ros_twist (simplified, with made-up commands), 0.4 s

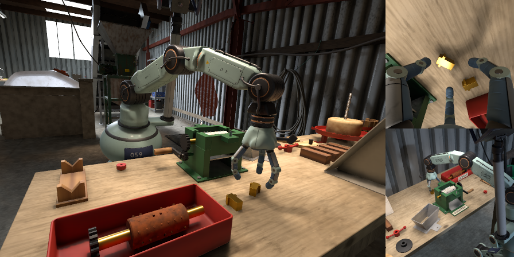R 626 184 61, 0 0 -100, 50 -87 0, 82, tips 0 -50 147, 42 25 147, -43 25 146. Base. Camera 996 -246 314, -85 48 -22, 49 87 5

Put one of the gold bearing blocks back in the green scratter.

twist: {linear: {x: -0.002, y: 0.005, z: -0.010}, angular: {x: 0.00, y: 0.00, z: 0.00}}
gripper: {position: 0.083}
thumb: {thumb_x: 0.000, thumb_y: 0.000, thumb_z: 0.000}
index: {index_x: 0.000, index_y: 0.000, index_z: 0.000}
middle: {middle_x: 0.000, middle_y: 0.000, middle_z: 0.000}
cmd_vel: {linear: {x: 0.000, y: 0.000}, angular: {z: 0.000}}
